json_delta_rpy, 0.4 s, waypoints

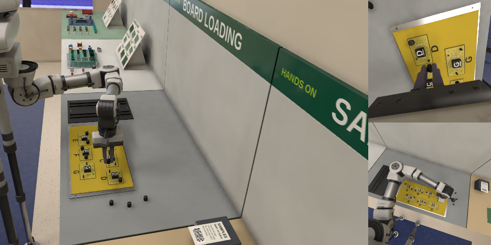R 547 -293 927, 1 0 -100, -100 0 -1, 14. Base. Camera 439 -1419 1729, 30 82 -48, 95 -29 9

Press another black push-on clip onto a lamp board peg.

{"arm": {"position": {"x": -66.1, "y": 58.0, "z": -6.6}, "rotation": {"roll": 0.2, "pitch": 0.4, "yaw": 0.0}, "grip": 0.00}, "base": {"forward": 0.0, "left": -0.1, "turn_left": 0.0}}
